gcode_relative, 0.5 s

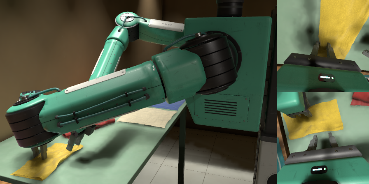R 551 113 56, 44 1 -90, 2 -100 0, 40. L 669 160 13, -4 0 -100, -100 -1 4, 26. Base. Camera -12 852 489, 37 -89 -26, -92 -38 -1

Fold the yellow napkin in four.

T2 G91 G1 X-7.5 Y-0.1 Z0.1 A-0.2 B-0.3 C0.3 S18.2
